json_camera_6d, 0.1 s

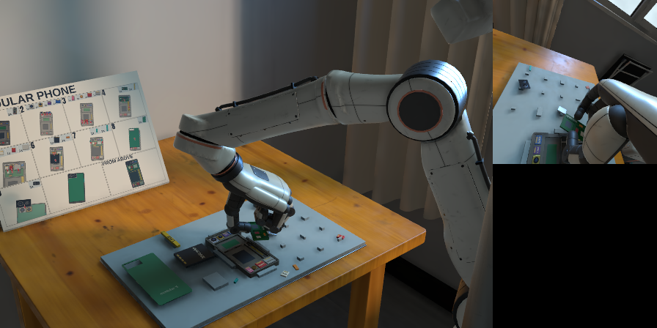R 25 145 1294, -6 84 54, 97 -7 23, 14, tips 24 42 155, 25 91 156, 9 64 89, -15 61 79, -31 59 72. Camera 1511, 0 -89 -45
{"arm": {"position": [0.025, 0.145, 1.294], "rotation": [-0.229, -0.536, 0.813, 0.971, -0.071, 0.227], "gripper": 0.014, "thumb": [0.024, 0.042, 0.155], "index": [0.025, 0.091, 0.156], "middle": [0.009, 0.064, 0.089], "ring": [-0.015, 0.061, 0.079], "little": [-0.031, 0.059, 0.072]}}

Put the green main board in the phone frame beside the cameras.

{"arm": {"position": [0.007, 0.147, 1.294], "rotation": [0.087, -0.536, 0.840, 0.995, 0.084, -0.050], "gripper": 0.000, "thumb": [0.025, 0.047, 0.153], "index": [0.026, 0.086, 0.154], "middle": [0.009, 0.063, 0.090], "ring": [-0.015, 0.060, 0.079], "little": [-0.030, 0.059, 0.073]}}
